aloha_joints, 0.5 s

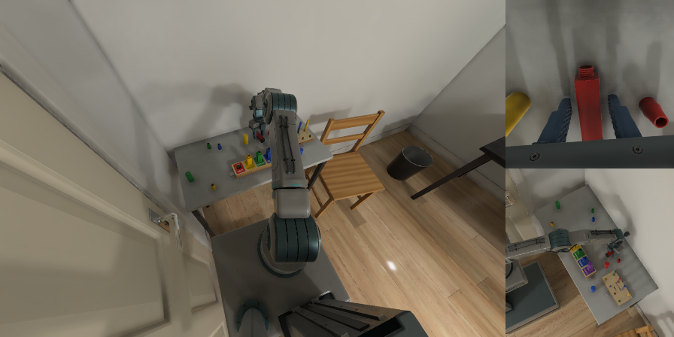R joints 18 69 10 58 -12 55 -22, 706 -157 21, -3 0 -100, 25 -97 0, 44. Torso joints 593. Base. Head -19 55. Camera -8 127 774, 54 -18 -82, -32 -95 0
[0.317, 1.211, 0.177, 1.014, -0.215, 0.960, -0.379, 0.40, 0.593, 0.000, 0.000, 0.000, -0.330, 0.966]

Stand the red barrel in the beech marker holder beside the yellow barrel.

[0.295, 1.253, 0.164, 0.925, -0.220, 1.046, -0.373, 0.40, 0.594, 0.000, 0.000, 0.000, -0.330, 0.966]
